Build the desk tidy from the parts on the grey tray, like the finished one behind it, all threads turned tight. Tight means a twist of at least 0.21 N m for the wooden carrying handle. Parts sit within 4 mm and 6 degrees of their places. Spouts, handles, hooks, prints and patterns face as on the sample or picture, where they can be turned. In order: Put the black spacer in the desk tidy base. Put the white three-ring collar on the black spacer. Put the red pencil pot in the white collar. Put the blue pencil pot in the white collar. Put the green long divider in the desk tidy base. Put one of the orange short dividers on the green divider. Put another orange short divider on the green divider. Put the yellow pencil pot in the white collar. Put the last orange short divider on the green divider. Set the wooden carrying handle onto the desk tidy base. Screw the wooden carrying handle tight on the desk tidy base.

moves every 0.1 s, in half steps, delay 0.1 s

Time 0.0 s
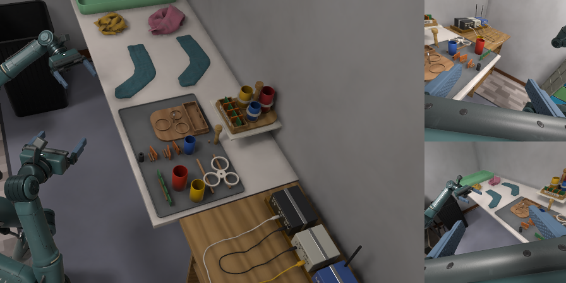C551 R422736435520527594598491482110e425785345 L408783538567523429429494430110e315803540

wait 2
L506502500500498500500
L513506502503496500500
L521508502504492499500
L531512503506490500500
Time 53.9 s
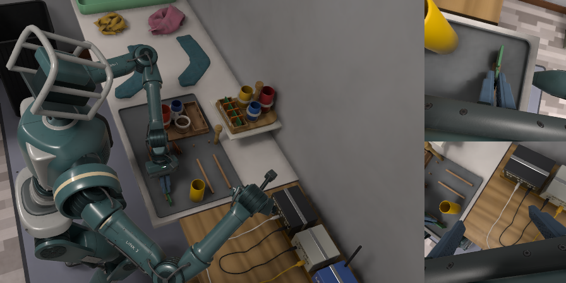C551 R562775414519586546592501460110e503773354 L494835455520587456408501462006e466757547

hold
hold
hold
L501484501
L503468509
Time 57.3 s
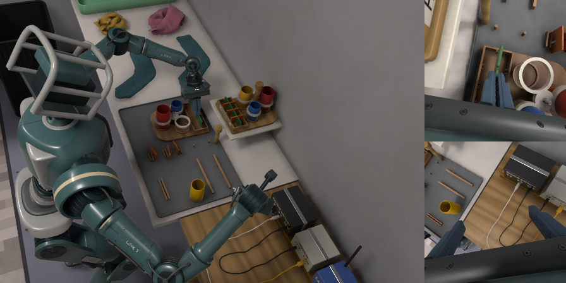C551 R562775414519586546592501460110e503773354 L521827547518588457407501464003e437762575

L500510500
L500506500
L500504500
hold
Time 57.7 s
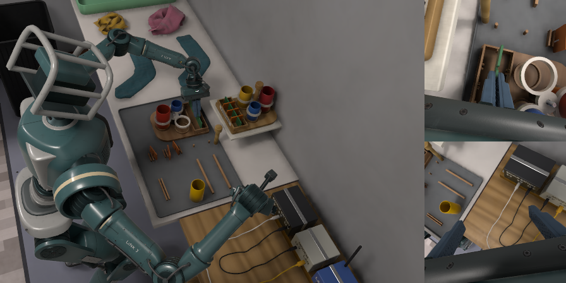C551 R562775414519586546592501460110e503773354 L521829547518588457407501464003e437763574

hold
hold
L500508500
L500518500
L500520500
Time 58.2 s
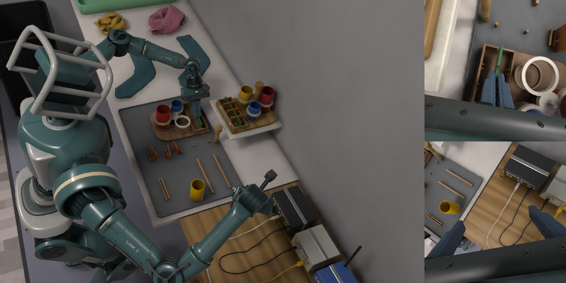C551 R562775414519586546592500460110e503773354 L521830547518588457407501464003e438764574

L500516500500500500512
L500510500
hold
hold
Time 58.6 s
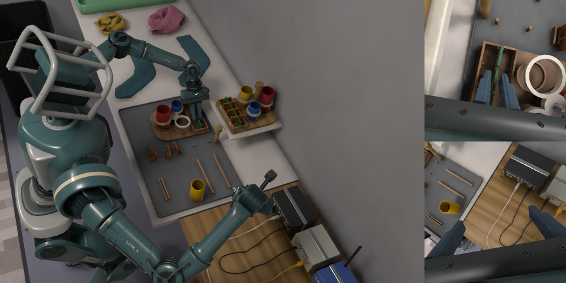C551 R562775414519586546592501460110e503773354 L521833547518588456407501464015e438765574

hold
hold
L500484500
L499466499
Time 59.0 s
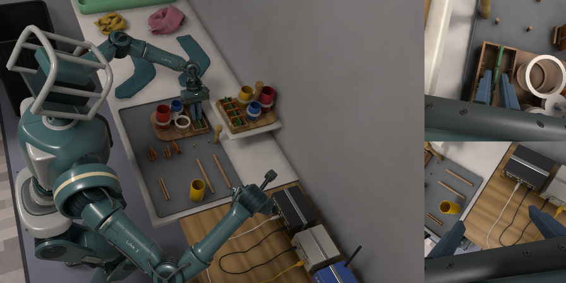C551 R562775414519586546592501460110e503773354 L521833547518588457407501464015e438765574

L492446489e489464508
L481438472500502500500
L465454447500504500500
L448484427500506500500
